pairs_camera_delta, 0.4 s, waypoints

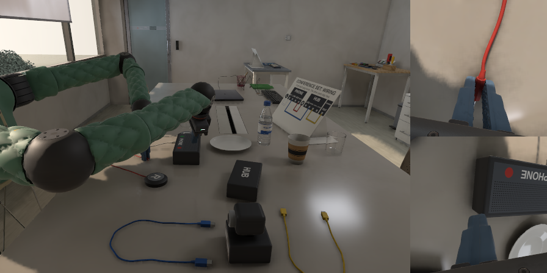R -42 12 1045, -15 70 70, -30 -70 64, 0. L -254 88 1176, -1 93 35, 54 -29 79, 11. Base. Camera 516, 1 -93 -36

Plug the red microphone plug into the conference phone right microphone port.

R: position x=+0 y=+0 z=+5 | L: position x=+1 y=-9 z=-4 rotation rx=+0.0 ry=-0.5 rz=-0.2 grip=-10 | base forward=+0 left=+0 turn_left=+0.0
